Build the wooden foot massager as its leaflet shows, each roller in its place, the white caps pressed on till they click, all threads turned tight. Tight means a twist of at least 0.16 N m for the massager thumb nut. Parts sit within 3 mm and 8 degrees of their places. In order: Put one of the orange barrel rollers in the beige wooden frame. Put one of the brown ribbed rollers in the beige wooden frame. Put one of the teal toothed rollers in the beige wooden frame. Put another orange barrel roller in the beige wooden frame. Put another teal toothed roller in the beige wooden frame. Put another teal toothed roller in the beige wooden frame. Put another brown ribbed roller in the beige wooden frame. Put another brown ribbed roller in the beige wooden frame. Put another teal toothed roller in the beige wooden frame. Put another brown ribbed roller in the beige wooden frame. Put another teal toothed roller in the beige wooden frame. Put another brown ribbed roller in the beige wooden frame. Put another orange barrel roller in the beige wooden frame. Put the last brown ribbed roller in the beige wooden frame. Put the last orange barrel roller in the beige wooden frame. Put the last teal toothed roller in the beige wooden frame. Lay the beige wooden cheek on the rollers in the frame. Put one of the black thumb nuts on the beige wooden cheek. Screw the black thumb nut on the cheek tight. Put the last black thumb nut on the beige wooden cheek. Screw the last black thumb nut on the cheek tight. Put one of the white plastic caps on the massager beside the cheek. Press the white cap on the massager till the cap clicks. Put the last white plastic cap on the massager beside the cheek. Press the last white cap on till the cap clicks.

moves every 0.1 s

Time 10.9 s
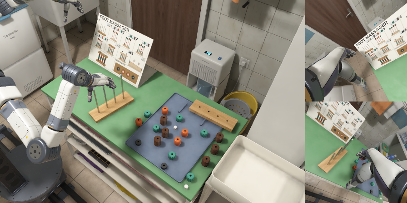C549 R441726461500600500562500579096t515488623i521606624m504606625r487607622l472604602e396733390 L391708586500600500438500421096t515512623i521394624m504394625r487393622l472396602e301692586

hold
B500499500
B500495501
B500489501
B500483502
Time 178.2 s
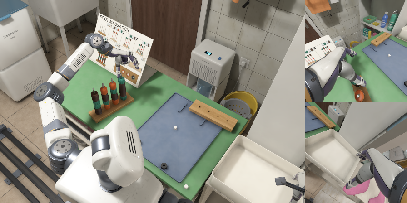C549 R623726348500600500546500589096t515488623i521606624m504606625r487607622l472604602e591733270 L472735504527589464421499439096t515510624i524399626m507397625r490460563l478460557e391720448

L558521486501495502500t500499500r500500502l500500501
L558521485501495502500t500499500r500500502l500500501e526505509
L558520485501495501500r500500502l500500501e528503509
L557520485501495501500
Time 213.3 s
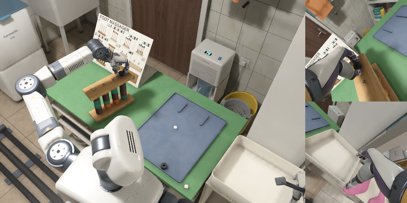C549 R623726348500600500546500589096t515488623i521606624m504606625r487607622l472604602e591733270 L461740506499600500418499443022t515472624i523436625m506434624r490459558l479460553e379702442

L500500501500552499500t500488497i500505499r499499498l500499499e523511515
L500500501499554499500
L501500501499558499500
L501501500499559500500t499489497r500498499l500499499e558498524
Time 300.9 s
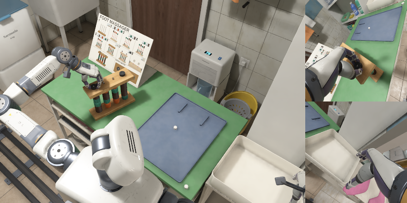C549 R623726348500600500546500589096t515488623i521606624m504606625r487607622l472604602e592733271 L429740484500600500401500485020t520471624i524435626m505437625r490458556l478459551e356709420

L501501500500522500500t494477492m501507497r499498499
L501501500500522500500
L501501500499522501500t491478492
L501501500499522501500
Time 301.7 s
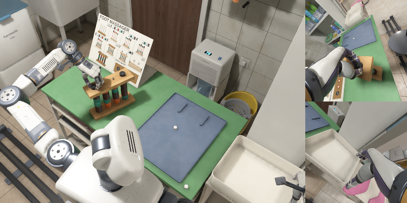C549 R623726348500600500546500589096t515488623i521606624m504606625r487607622l472604602e592733271 L429740485501600500405501530019t522471624i524435626m505439624r490457556l478458551e363706429

hold
hold
L500502499500507501500
L501502499500512501500
L501502499499511501500
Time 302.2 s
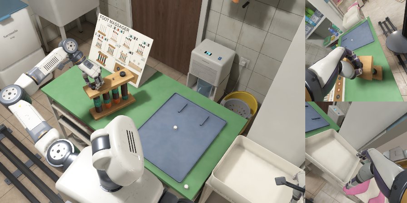C549 R623726348500600500546500589096t515488623i521606624m504606625r487607622l472604602e592733271 L429740485501600500408501538019t522471624i524434626m505439625r490457556l478458551e365706430

hold
L500502499500502501500
hold
hold
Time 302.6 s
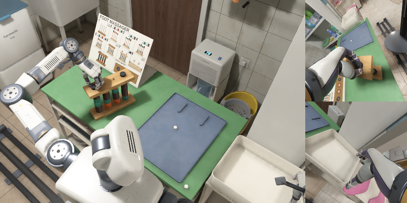C549 R623726348500600500546500589096t515488623i521606624m504606625r487607622l472604602e592733271 L429740485500600500408500540019t521471624i524434626m505439625r490457556l478458551e365705431

L500502499500500501500t494489497i499507498m501502499
Lt501500500i499500500m500501500
L499502499500499501500t500502500i500498500m500498500
L499501499499499501500t499504500i500496500m500495500
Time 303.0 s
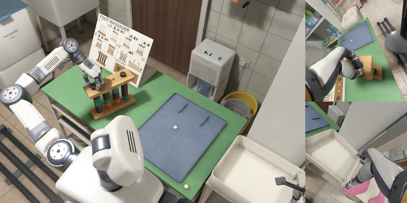C549 R623726348500600500546500589096t515488623i521606624m504606625r487607622l472604602e592733271 L429740485500600500408500539022t523473624i524433626m505439625r490457556l478458551e365705431

L499492499t497507500i500493500m500489500r500501502l500501502
L500483499500501500500t494507500i500493500m501489501r501503503l500501504
L500475500501502500500t494504500i500497500r500501505l500501503
L500476500500502500500t496501500i500501500m501498501r500501503l501501505
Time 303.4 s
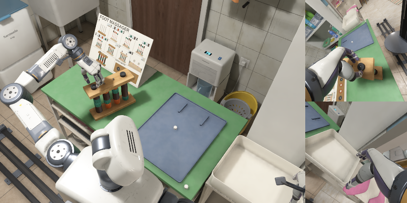C549 R623726348500600500546500589096t515488623i521606624m504606625r487607622l472604602e592733271 L429734484500600500408500540038t517479624i524426626m506427625r490459560l478460555e366704432

L500484501t498499500m501501500r500499505
L500494500t499499500r500501505l501501504
hold
Lr500500502
Lr500500501
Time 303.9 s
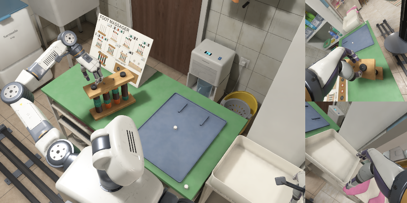C549 R623726348500600500546500589096t515488623i521606624m504606625r487607622l472604602e592733271 L429731484500600499409500540035t515478624i524428626m506428625r490460565l479461559e367703432

L505500499t500498500i500502500m500501500
L514501497t500490499i499506499m500505499r500500499l500500499e503495502
L527502493500501500500t500497499i500503499m500502499r500500501l500500501
L539503490t500489498i499506499m500506499r500500499l500500499
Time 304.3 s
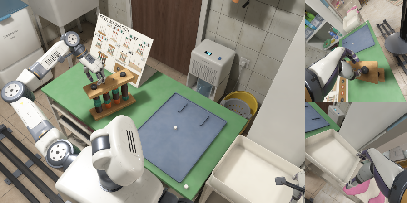C549 R623726348500600500546500589096t515488623i521606624m504606625r487607622l472604602e592733271 L434731483500600499409500541025t515472624i523432625m506432625r490460565l479461559e368702433

L549505487t500502501i500499501m500500501r500500501l500500501
L554508486i500499501m500500501
L555513486
L554518486e523497516
